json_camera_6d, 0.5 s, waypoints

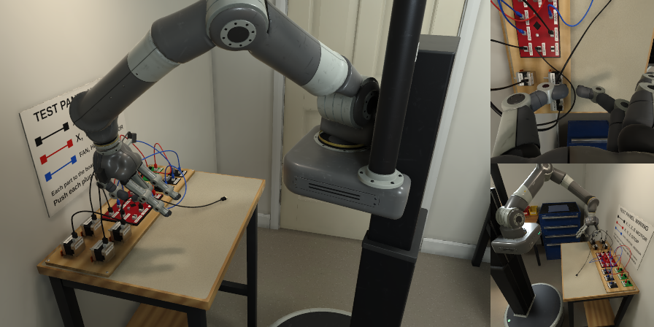R -304 95 1030, 9 76 65, 95 13 -29, 12, tips 0 -19 157, 30 122 159, 0 16 160, -30 125 157. Base. Camera 694, -1 -89 -45
{"arm": {"position": [-0.304, 0.095, 1.030], "rotation": [0.304, -0.641, 0.705, 0.948, 0.132, -0.289], "gripper": 0.012, "thumb": [0.000, -0.019, 0.157], "index": [0.030, 0.122, 0.159], "middle": [0.000, 0.016, 0.160], "ring": [-0.030, 0.125, 0.157]}, "base": [0.000, 0.000, 0.000]}

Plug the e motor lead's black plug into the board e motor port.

{"arm": {"position": [-0.206, 0.060, 1.068], "rotation": [0.467, -0.691, 0.552, 0.853, 0.186, -0.489], "gripper": 0.012, "thumb": [0.000, -0.019, 0.157], "index": [0.030, 0.126, 0.156], "middle": [0.000, 0.017, 0.160], "ring": [-0.030, 0.125, 0.157]}, "base": [0.000, 0.000, 0.000]}
